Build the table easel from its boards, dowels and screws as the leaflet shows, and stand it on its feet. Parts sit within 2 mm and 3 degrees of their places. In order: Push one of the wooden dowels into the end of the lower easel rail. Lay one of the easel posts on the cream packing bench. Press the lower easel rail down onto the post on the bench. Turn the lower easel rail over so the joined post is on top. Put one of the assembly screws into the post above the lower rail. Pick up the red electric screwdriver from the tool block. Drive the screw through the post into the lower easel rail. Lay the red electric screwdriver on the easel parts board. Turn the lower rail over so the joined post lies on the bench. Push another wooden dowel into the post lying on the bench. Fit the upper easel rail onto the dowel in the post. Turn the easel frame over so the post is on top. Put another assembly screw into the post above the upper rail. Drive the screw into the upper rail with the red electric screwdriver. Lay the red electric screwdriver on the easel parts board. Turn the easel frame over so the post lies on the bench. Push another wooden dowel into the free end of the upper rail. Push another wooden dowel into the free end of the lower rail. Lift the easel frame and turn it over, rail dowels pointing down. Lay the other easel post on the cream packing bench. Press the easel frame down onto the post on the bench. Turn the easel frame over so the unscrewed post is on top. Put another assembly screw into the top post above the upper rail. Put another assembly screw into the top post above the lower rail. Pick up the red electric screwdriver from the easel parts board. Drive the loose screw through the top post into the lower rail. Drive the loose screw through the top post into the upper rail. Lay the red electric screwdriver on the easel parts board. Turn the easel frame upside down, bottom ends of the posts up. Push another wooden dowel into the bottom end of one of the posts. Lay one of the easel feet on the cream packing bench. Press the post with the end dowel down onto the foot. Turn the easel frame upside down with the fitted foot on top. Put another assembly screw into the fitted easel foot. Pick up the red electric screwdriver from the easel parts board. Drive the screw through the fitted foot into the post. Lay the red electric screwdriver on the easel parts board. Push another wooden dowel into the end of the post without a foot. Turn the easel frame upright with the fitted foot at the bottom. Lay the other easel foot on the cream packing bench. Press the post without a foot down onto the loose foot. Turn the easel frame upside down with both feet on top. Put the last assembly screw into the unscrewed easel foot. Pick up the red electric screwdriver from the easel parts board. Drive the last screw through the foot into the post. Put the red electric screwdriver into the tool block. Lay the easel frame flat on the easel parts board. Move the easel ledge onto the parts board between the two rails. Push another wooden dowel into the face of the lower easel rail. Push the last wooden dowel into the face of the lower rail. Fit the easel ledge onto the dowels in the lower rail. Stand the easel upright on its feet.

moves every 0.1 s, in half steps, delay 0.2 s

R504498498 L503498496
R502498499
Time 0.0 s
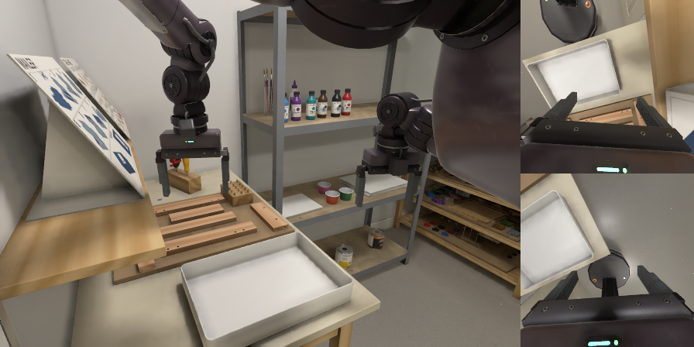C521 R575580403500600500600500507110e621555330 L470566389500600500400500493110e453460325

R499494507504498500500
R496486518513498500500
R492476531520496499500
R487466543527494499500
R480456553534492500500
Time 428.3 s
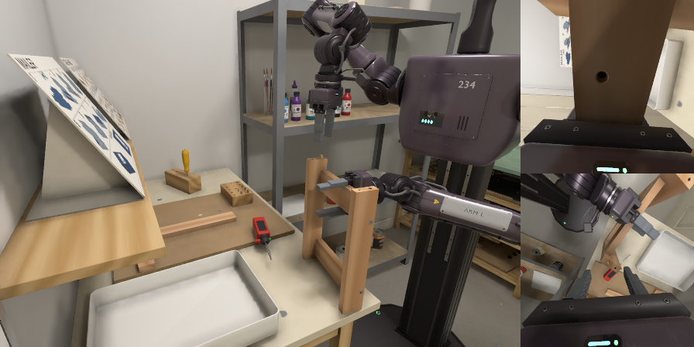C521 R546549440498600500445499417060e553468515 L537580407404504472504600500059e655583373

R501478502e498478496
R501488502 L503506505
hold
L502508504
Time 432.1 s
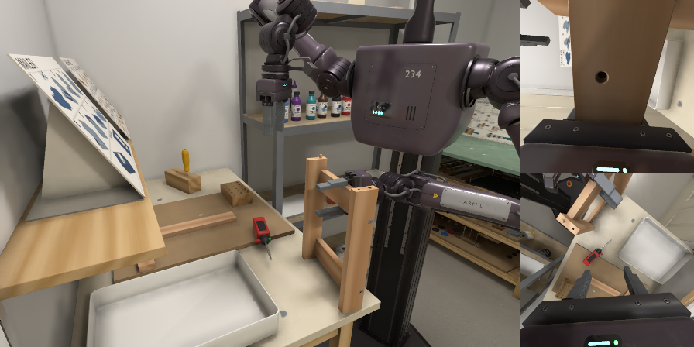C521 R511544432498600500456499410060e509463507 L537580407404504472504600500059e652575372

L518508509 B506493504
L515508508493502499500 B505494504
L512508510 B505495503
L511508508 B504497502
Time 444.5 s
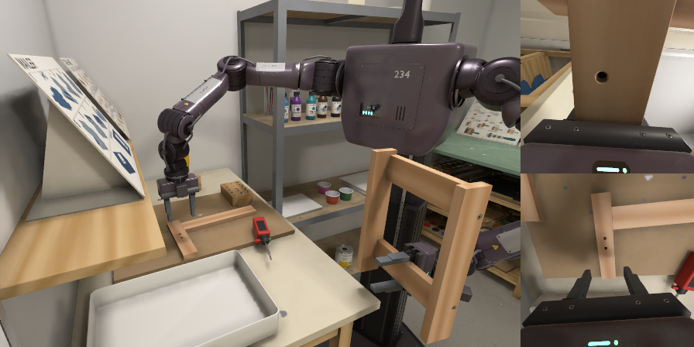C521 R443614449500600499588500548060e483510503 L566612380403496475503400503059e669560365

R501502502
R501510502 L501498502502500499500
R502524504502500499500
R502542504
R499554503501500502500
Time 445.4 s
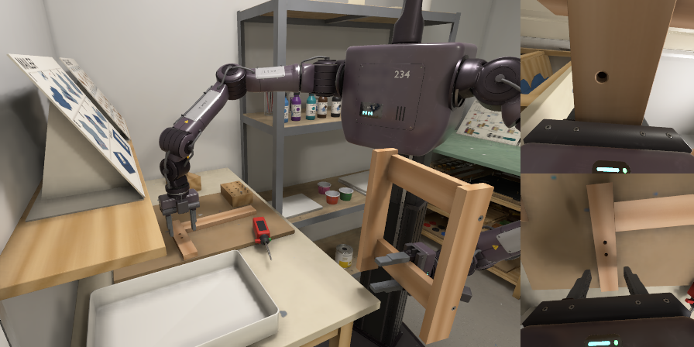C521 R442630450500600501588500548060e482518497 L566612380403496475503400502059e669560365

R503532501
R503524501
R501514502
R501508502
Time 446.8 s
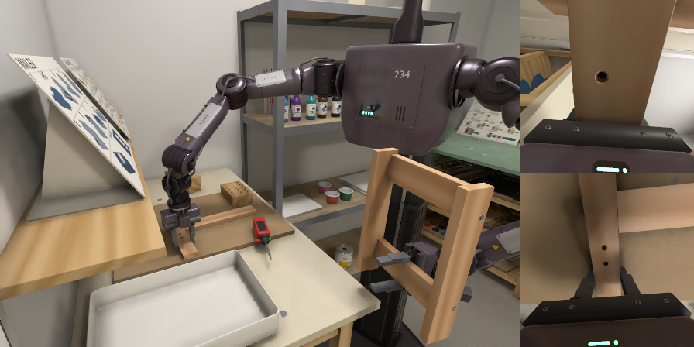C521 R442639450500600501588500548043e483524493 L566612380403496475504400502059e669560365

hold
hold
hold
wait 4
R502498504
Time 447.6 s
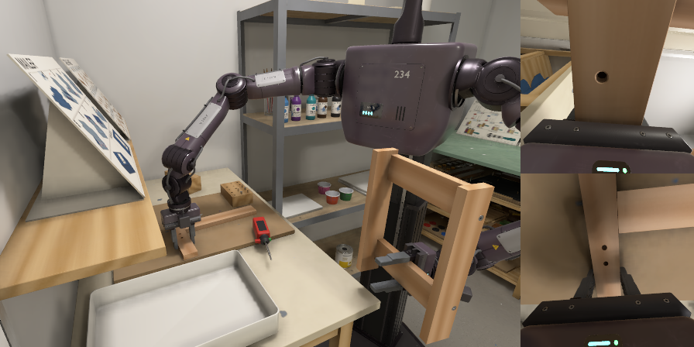C521 R442639450500600501588500548043e483524494 L566612380403496475504400502059e669560365

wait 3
R502492504
R504484503
R503470501
R502460499
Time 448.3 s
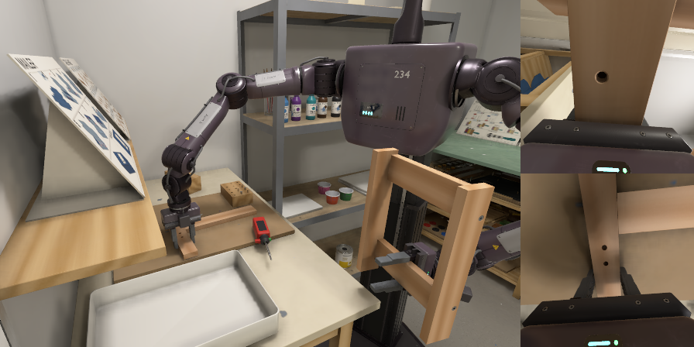C521 R442638450500600501588500548043e483523495 L566612380403496475504400502059e669560365

R503456501
R503458501
R503470501
R501482502
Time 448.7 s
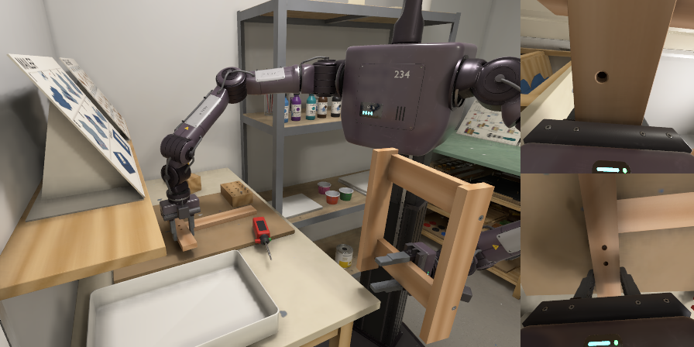C521 R442629450500600500588500548043e482518498 L566612380403496475504400502059e669560365

R501490502
hold
hold
hold
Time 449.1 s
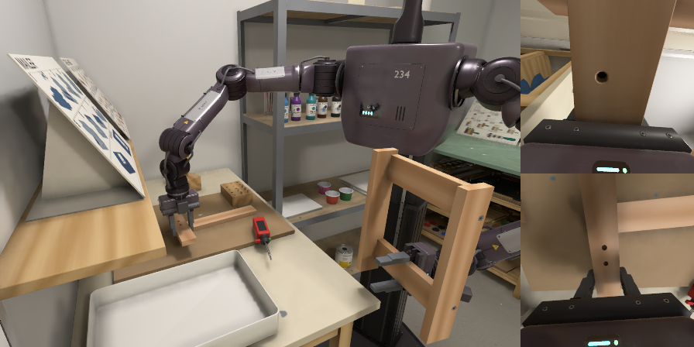C521 R442627450500600501588500548043e482517498 L566612380403496475504400502059e669560365

L501498502
L498498501 B499501499
L496498500 B498503499
L496496500 B497504498
L496496500 B496504497
L493496499 B495505497
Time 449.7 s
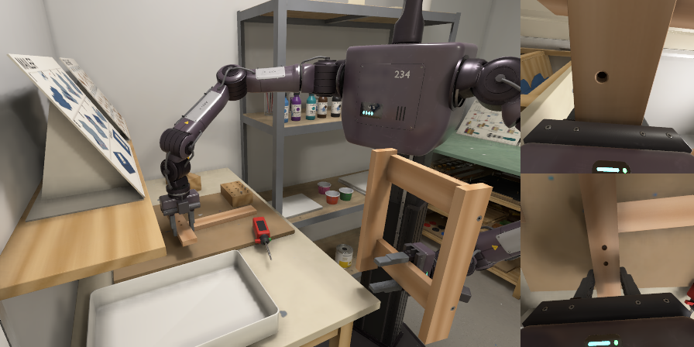C521 R443628451500600501588499547043e484517499 L565612380403496475503400503059e670560365

L489496501499498498500 B494506497
L488496502 B494507496
L487498500 B493508496
L486498498501498497500 B492509495
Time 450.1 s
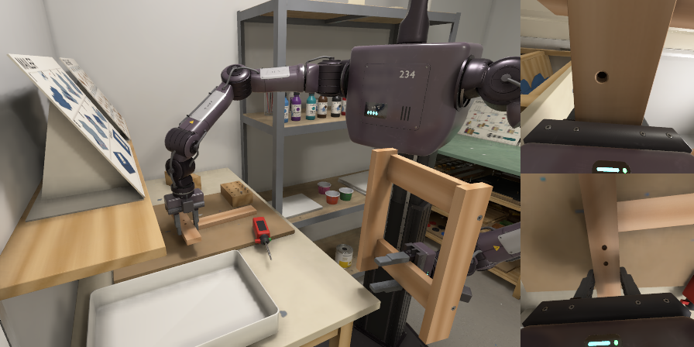C521 R446627452500600500589500546043e487517500 L565612380403496475503400503059e671561365

L486496498 B492510495
L484496499500498500500 B492510495
L481498499500498500500 B491510494
L479496500499496498500 B490511494
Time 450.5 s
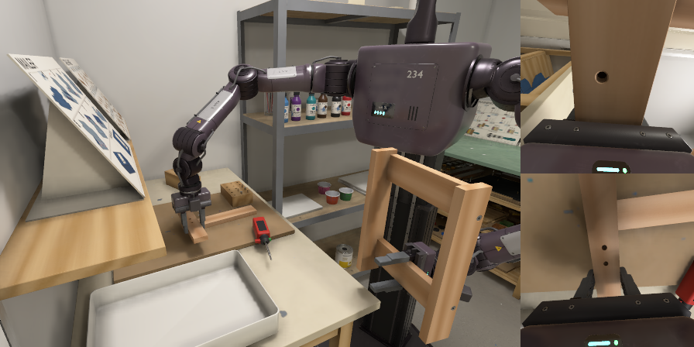C521 R452627454500600500589500545043e493517501 L566612380403496475503400502059e673563363

L479496500 B489512494
L480498501499498498500 B489512494
L481498499500498500500 B490512493
L478496498500498500500 B490512493
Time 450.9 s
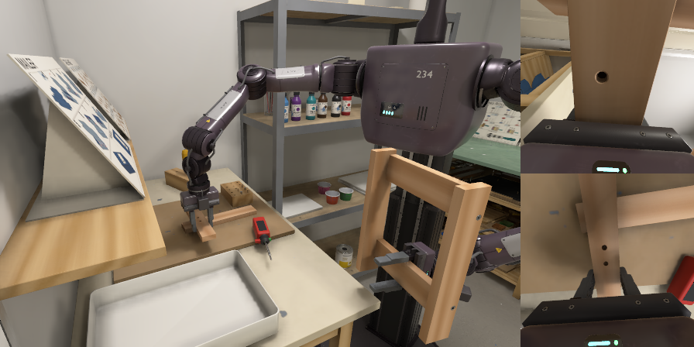C521 R458627457500600501590500543043e501517503 L566612380403497475503400503059e675565363

L476496497499496498500 B489512493
L477496499 B489512493
L479496502500498500500 B489513493
L479496500502498499500 B489513494
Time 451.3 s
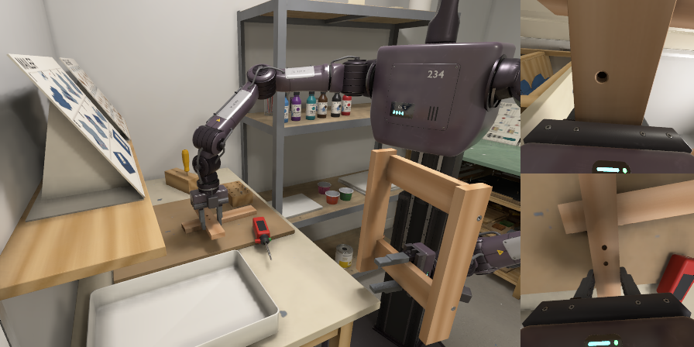C521 R465628459500600501591499541043e509517505 L565612380403496475503400503059e676567362

L478496498501498497500 B489512494
L480496497499498498500 B490511494
L479498500499496498500 B490511494
L480498501 B490511494
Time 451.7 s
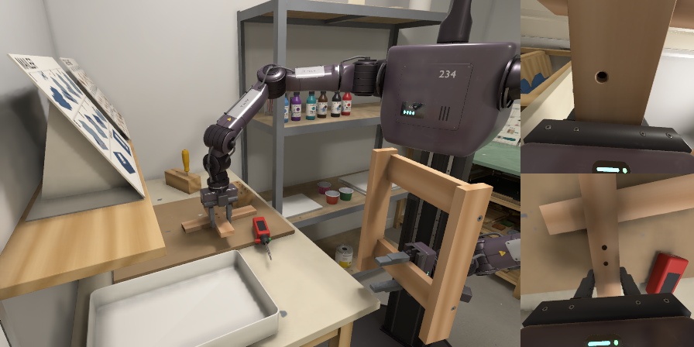C521 R472627462500600501592500540043e517517506 L566612380403496475503400502059e678569361

L482496500 B491511494
L484496499500498500500 B491510494
L486496498 B492509495
L487496500499498498500 B493509495
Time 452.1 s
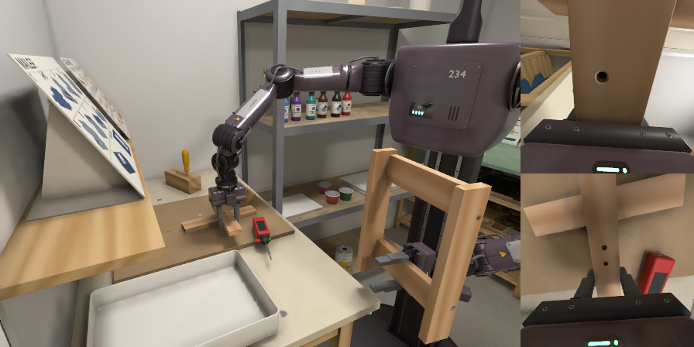C521 R478627464500600500593500538043e524517508 L565612380403496475503400502059e680571361

L487496500499498498500 B493508496
L487496498 B494507496
L490496498 B495506497
L493496499 B495505497
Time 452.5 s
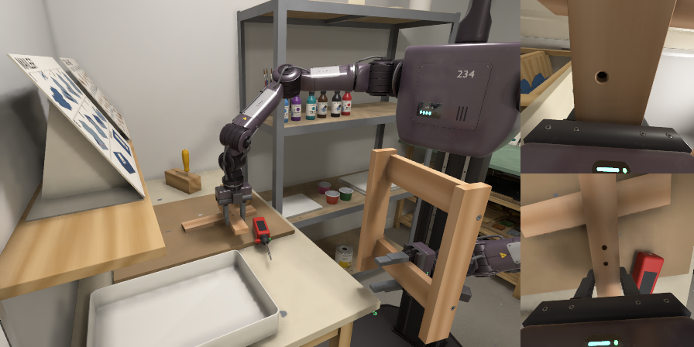C521 R483627465500600500593500537043e529517508 L566612380403496475503400503059e681572360

L496496500499498498500e487502500 B496504498
L496496502e487502500 B497503498
Le491502500
L500498500 B499501499
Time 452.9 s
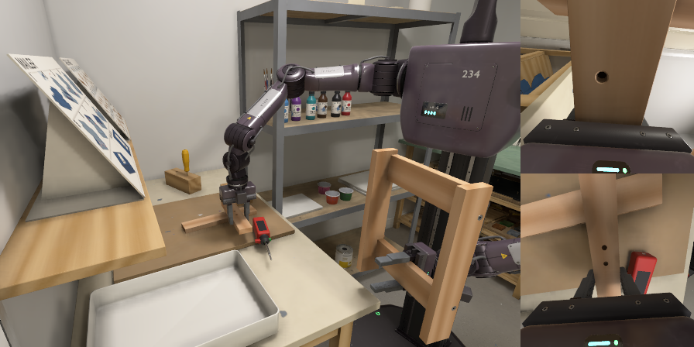C521 R486627466500600500593500536043e532517509 L566612380403496475503400503059e681573360

hold
L502496499
hold
hold
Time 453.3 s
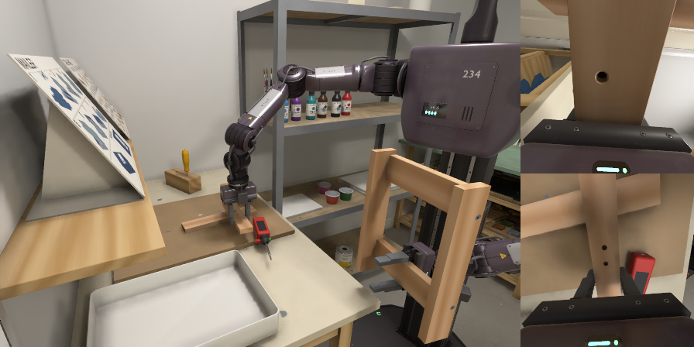C521 R486628466500600500593500536043e532517509 L565612380403496475503400503059e681573360

R515494499500504500500
R530492498500510500500
R553486497501518502500
R573482498500526500500
R589482489500534500500
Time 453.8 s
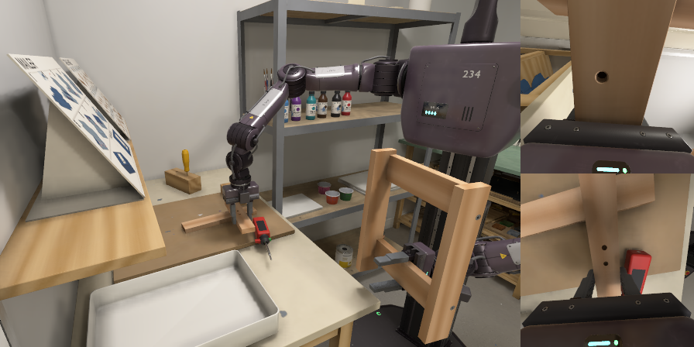C521 R490627466500600501595500531043e533516514 L565612380403496475503400503059e681573360

R594484480500538500500
R588490465500540500500
R575498449500540500500
R565506434502540499500
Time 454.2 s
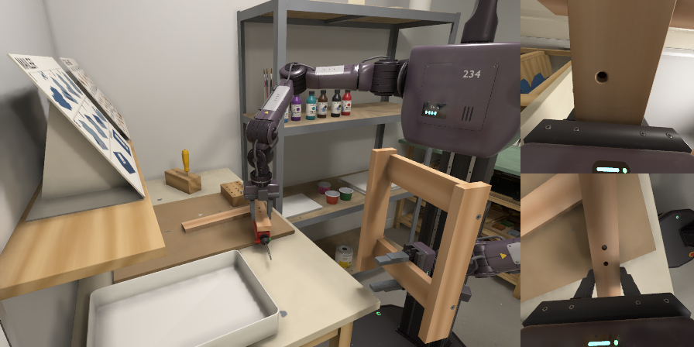C521 R509624463500600500600500505043e535516521 L566612380403496475503400503059e681573360

R554512422502540499500
R546516411500538500500e482518414
R540520404498538501500
R538520401500540500500
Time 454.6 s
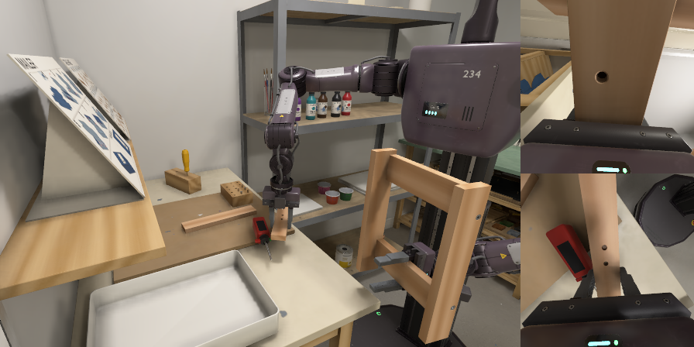C521 R522626448501600501597500474043e532520508 L565612380403496475503400503059e681573360

R538520401500540500500
R539520403501540502500
R539520403499540503500
R538520401498540501500
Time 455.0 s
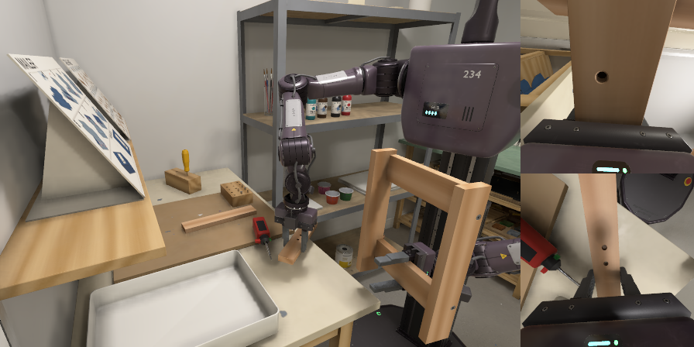C521 R530631426501600501584500447043e533527487 L565612380403496475503400503059e681573360

R537520404500540500500
R537520404500538500500
R537518406498538501500
R534508423499540503500
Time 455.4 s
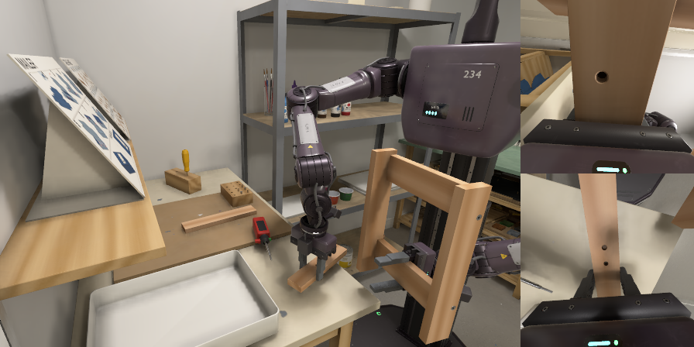C521 R539636404501600501564500423043e540535467 L566612380403496475503400503059e681573360

R530498441501538502500
R522492461500534500500
R517492477498528501500
R511502492498520501500
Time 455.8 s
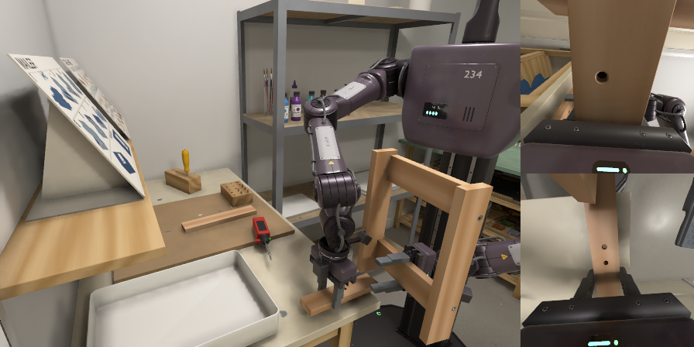C521 R546638387500600501539501408043e549538454 L566612380403496475503400503059e681573360

R506514499499512498500
R503520501
R502520504
R502516504
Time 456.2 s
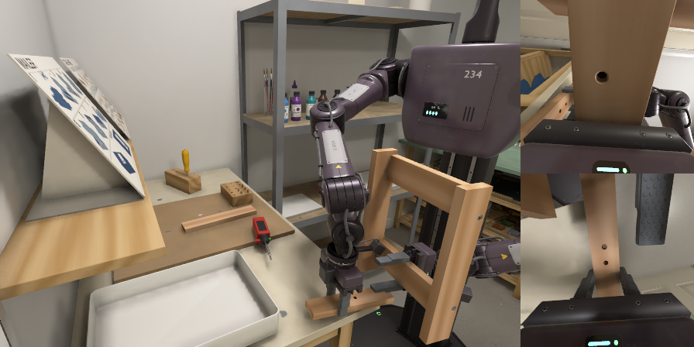C521 R548640385501600500526500403043e552541452 L566612380403496475503400503059e681573360

R500512504499500503517
hold
hold
hold
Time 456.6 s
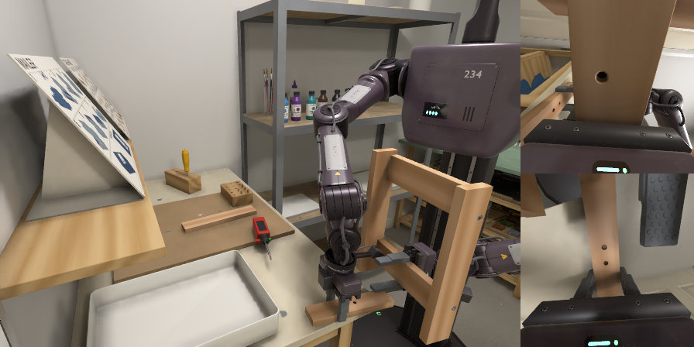C521 R548643385502600501526500403043e553542451 L566612380403496475503400503059e681573360

hold
hold
hold
hold
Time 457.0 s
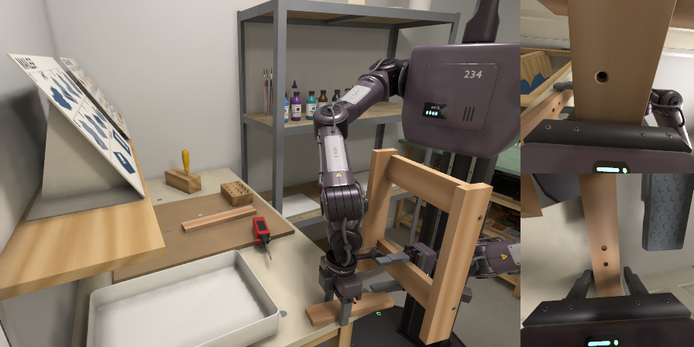C521 R548644385500600500526500403060e553542451 L566612380403496475503400503059e681573360

hold
hold
R500498504
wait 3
R500490504
R500480504
R502466504
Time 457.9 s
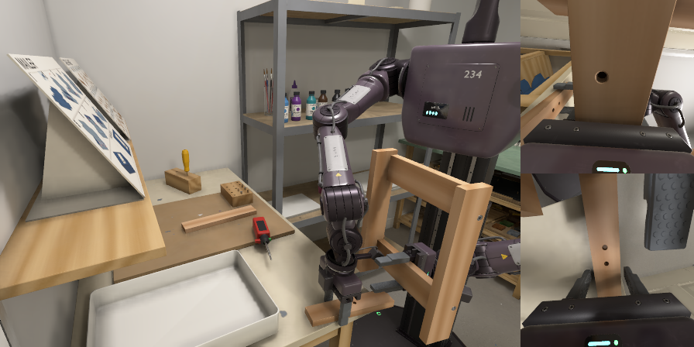C521 R548644385500600500526500403060e552542452 L566612380403496475503400503059e681573360

R504452503500502500460
R505434504500504500460
R506420503500504500460e480460508
R509408504500508500500e479446507
